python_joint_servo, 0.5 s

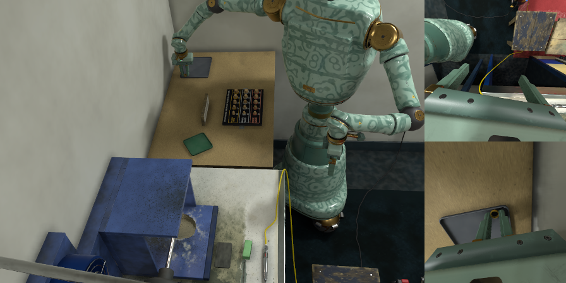R joints 55 84 -112 53 -60 51 -96, 200 -726 22, -1 0 -100, 55 -83 0, 18. L joints 38 43 -40 110 106 -134 26, 415 262 139, -1 0 -100, 93 37 0, 110. Torso joints 430. Base. Camera 1426 641 1358, -49 -49 -72, -63 77 -10
right.servo_j([0.965, 1.470, -1.956, 0.925, -1.055, 0.884, -1.683])
right.gripper.move(0.018)
left.servo_j([0.665, 0.753, -0.703, 1.911, 1.844, -2.343, 0.448])
left.gripper.move(0.110)
torso.move(0.430)
base.move(0.000, 0.000, 0.000)

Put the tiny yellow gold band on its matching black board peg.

right.servo_j([1.059, 1.730, -1.828, 1.459, -1.572, 0.907, -1.209])
right.gripper.move(0.000)
left.servo_j([0.665, 0.753, -0.704, 1.910, 1.844, -2.344, 0.448])
